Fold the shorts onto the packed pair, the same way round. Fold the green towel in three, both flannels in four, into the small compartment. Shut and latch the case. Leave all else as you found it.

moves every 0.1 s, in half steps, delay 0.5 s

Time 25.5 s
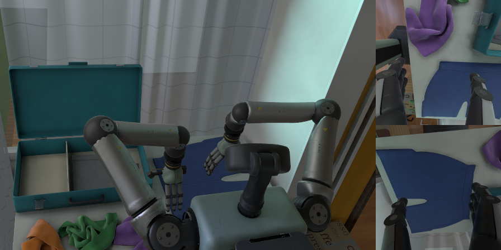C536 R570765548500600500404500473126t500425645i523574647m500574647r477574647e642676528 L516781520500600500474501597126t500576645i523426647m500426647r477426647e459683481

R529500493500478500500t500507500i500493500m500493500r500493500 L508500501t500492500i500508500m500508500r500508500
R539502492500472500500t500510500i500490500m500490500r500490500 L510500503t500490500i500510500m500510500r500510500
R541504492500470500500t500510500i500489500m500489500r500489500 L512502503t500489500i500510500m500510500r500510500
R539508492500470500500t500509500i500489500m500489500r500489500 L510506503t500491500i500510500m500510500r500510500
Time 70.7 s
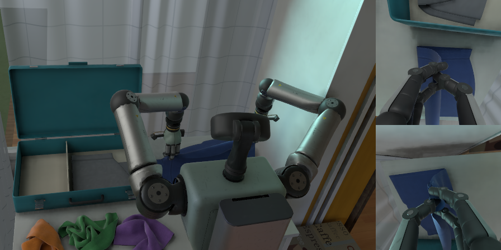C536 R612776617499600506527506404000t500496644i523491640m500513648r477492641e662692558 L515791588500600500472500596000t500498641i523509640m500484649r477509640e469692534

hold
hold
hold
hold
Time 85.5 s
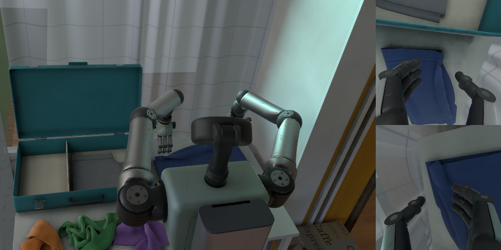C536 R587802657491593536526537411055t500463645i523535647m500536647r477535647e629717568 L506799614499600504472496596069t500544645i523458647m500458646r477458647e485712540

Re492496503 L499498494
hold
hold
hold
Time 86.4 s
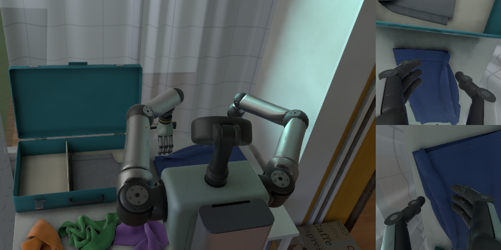C536 R582801646491594533526535410055t500463645i523535647m500536647r477535647e634714565 L507797610500600500472500596069t500544645i523458647m500458646r477458647e482709539

R513500451483498488500t500502500i500498500m500498500r500498500
R513504453483498488500t500503500
R513506453483498488500t500508498i500496499m500496499r500496499
R513512455483496488500t500501500i500499500m500499500r500499500
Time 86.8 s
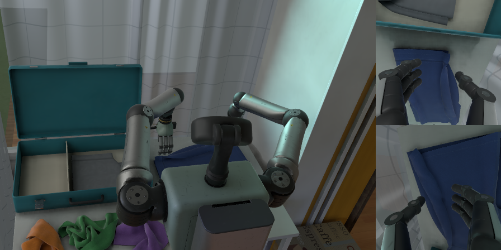C536 R583801641494596528528528408055t500463645i523535647m500536647r477535647e634713565 L507797610500600500472500596069t500544645i523458647m500458646r477458647e482709539

R510518457485494486500m500499500e475492506
R510522461489494489500e475488506
R509520467491494491500e479496506
R509520473491496493500
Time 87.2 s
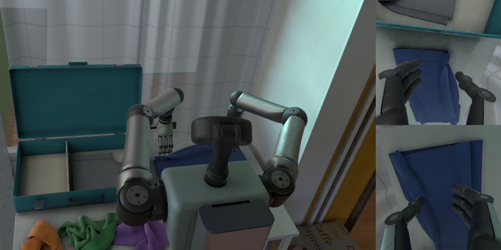C536 R586802632501599517531516406054t500463645i523535647m500535647r477535647e632711566 L507797610500600500472500596069t500544645i523458647m500458646r477458647e482709539

R506516480492498495500
R503508488
hold
R498496496
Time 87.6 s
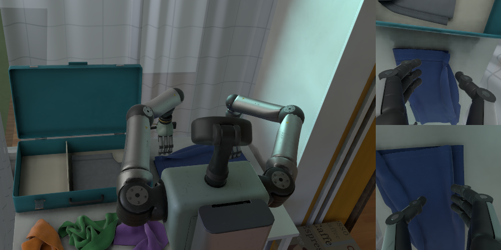C536 R589806622510599505535501406050t500466645i523533647m500533647r477533647e629710566 L507797610500600500472500596069t500544645i523458647m500458646r477458647e483709539

hold
hold
R500504498500500498500
R500510498
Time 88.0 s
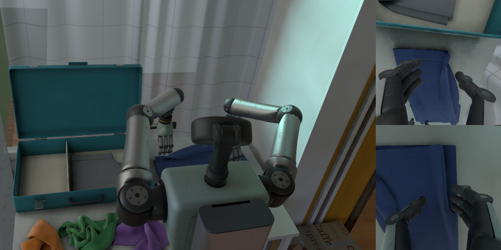C536 R591810618514599500537495407050t500465645i523533647m500533647r477534647e627710567 L507797610500600500472500596069t500544645i523458647m500458646r477458647e483709539

R500518496
R502522496
R505526494
R502524496
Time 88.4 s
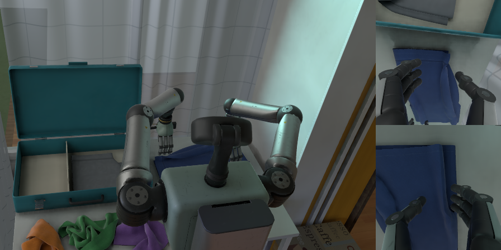C536 R591810618514599500537495407050t500465645i523533647m500533647r477534647e627710567 L507797610500600500472500596069t500544645i523458647m500458646r477458647e483709539

R502522496
R502520496
R500514496
R500510496
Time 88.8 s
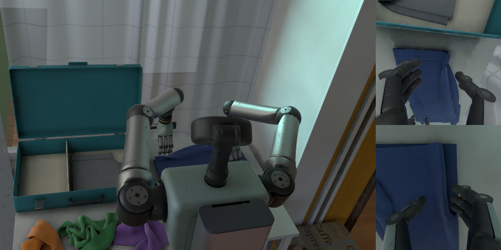C536 R591814618515599500537494407050t500465645i523533647m500533647r477534647e627712568 L507797610500600500472500596069t500544645i523458647m500458646r477458647e483709539

hold
hold
hold
Rt500501500i500499500r500499500
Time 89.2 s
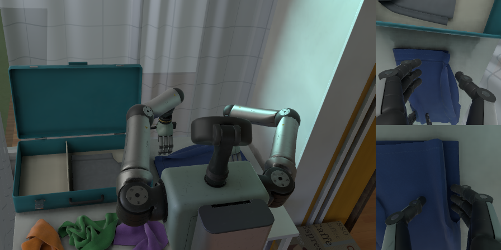C536 R592819617515599500537494407050t500465645i523533647m500533647r477534647e627715568 L507797610500600500472500596069t500544645i523458647m500458646r477458647e483709539

Rt500506499i500497500m500497500r500497500
Rt500502500i500498500m500499500r500498500
R498498496i500499500
Rt500510498i500494499m500494499r500494499
Rt500501500i500498500m500498500r500498500
Rt500504500i500498500m500498500r500498500
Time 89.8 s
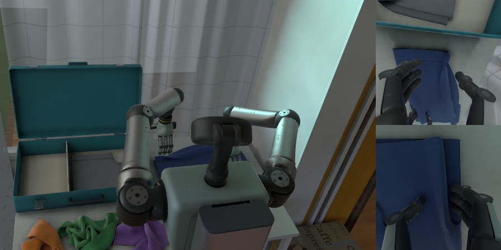C536 R592821617515599500537495407050t500465645i523533647m500533647r477533647e627716568 L507797610500600500472500596069t500544645i523458647m500458646r477458647e482709539

Rt500498500
Rt500499500
Rt500503500i500498500m500498500r500498500
Rt500501500m500499500
R500498496t500502500i500496500m500496500r500496500
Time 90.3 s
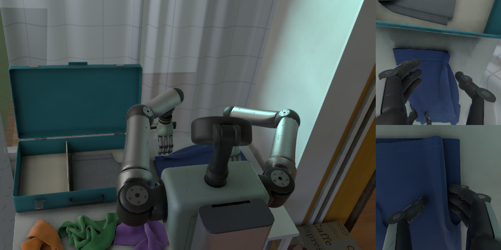C536 R592821617515599500537495407039t500472644i523529646m500529646r477529646e627716568 L507797610500600500472500596069t500544645i523458647m500458646r477458647e483709539

Rt500508498i500495499m500495499r500495499
Rt500501500i500499500m500499500r500499500
Rt500501500i500499500m500499500r500499500
Rt500504500i500497500m500497500r500497500
Rt500510498i500494499m500494499r500493499
Rt500517494i500490497m500490497r500490497
Rt500522491i500487496m500487496r500487496
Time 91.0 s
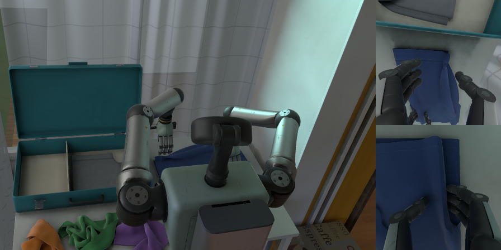C536 R593821617515599500537495407033t500475644i523525646m500525646r477525646e627716568 L507797610500600500472500596069t500544645i523458647m500458646r477458647e483709539

Rt500516494i500490498m500490498
R498498496i500493499r500493499
Rt500502501i500497501m500497501
Rt500500502r500498501
R500496496t500498502i500500501m500498500r500500501
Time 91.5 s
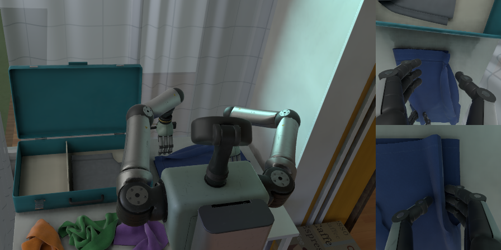C536 R593821617515599500537495407020t500482643i523520645m500520645r477519646e627716568 L507797610500600500472500596069t500544645i523458647m500458646r477458647e483709539

Rt500500501i500498500m500496499r500498500
Ri500499501m500497500r500499501
Rt500502500i500498500m500496499r500498500
Rt500510496i500494498m500491497r500493498
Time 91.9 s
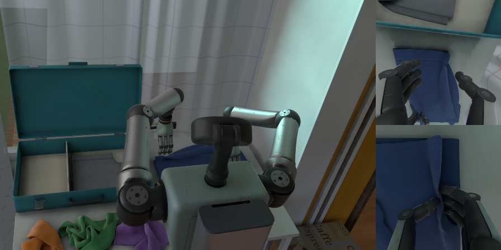C536 R592821617515599500537495407000t500495639i523510644m500513645r477510643e627716568 L507797610500600500472500596069t500544645i523458647m500458646r477458647e483709539

R498498496t500516492i500490496m500488496r500490496
Rt500516491m500487495r500490496
Rt500516491i500493498m500485495r500492497
Rr500493498
Rt500516491i500497499
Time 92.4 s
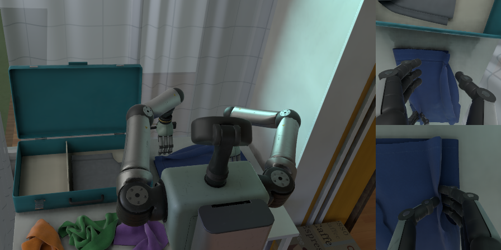C536 R593821616515599500537495407000t500494640i523509645m500512645r477509645e628716568 L507797610500600500472500596069t500544645i523458647m500458646r477458647e483709539

Ri500497499m500483493
Ri500497499m500482493r500495498
Rt500515491m500481493
hold
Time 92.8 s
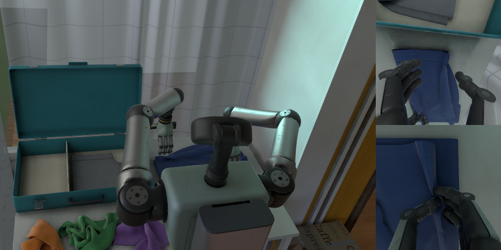C536 R593821616515599500537495407000t500497640i523500642m500514646r477502642e628716568 L507797610500600500472500596069t500544645i523458647m500458646r477458647e483709539

hold
Ri500498499m500480492r500496498
hold
hold
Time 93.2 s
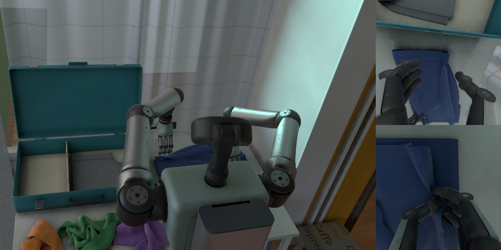C536 R593821616515599500537495407000t500499640i523498641m500515647r477500642e628716568 L507797610500600500472500596069t500544645i523458647m500458646r477458647e483709539

R501494494
R503492490
R503490486i500499500
R504490482
R506492480
R506494479m500479492
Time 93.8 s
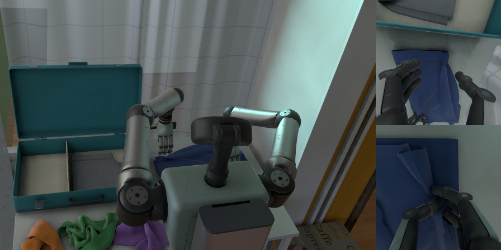C536 R593821616515599500537495407000t500500639i523497641m500515647r477499642e628716568 L507797610500600500472500596069t500544645i523458647m500458646r477458647e483709539

R506496479r500497499
R506498480
R508500479t500514491
R508498479i500498499r500497499
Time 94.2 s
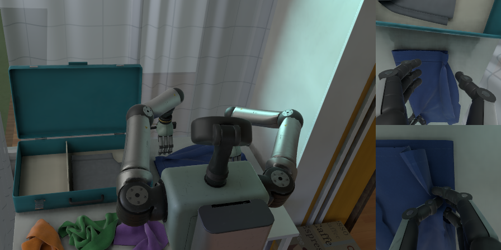C536 R593819614515599500537495407000t500500639i523496641m500515647r477498642e630715567 L507797610500600500472500596069t500544645i523458647m500458646r477458647e483709539

R506498480
R506498482
R506500484t500514491i500499500
R503500488
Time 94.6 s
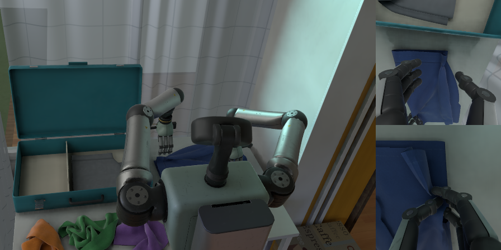C536 R595819610515599500537495407000t500500639i523496641m500515648r477497641e634715566 L507797610500600500472500596069t500544645i523458647m500458646r477458647e483709539

R503498492
hold
hold
R498498498
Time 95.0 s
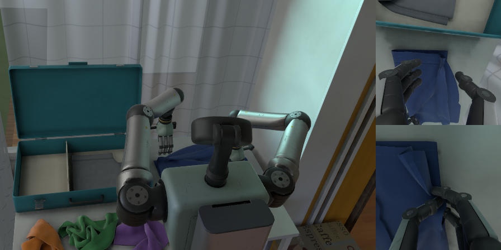C536 R597819606515599500537495407000t500501639i523495641m500515648r477496641e637715564 L507797610500600500472500596069t500544645i523458647m500458646r477458647e482709539

hold
hold
R500498496t500508496i500503501m500482494r500502501
R501498494t500497502i500509504m500489497r500508504
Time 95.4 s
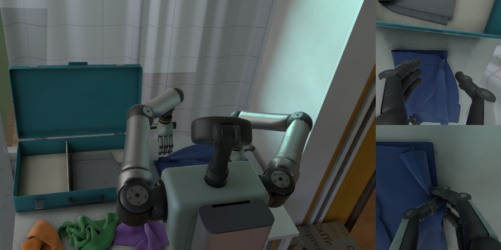C536 R597820605515599500537495407000t500501639i523495641m500515648r477496641e638715564 L507797610500600500472500596069t500544645i523458647m500458646r477458647e482709539

R501498492t500486505i500517505m500497498r500516505
R501498492t500488505i500512504m500494498r500512504e498494500
R501498492t500484505i500511503m500498498r500512503
Rt500491503i500504501m500499499r500504501
R501498494t500493501i500505501m500504500r500505501
R501498492t500499500i500502500m500502500r500501500
R501498492t500497499i500504500m500505500r500504500
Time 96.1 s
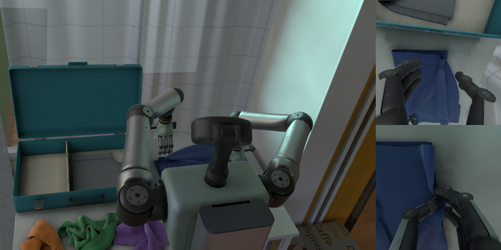C536 R598820604515599500537494407000t500498641i523503644m500514648r477502644e638715564 L507797610500600500472500596069t500544645i523458647m500458646r477458647e482709539

R501498494t500500499i500501500m500502500r500501499
R501498494t500496500i500504500m500505500r500505500
R499498494t500499500i500502500m500502500r500502500
R501498492t500496500i500505500m500504500r500505500
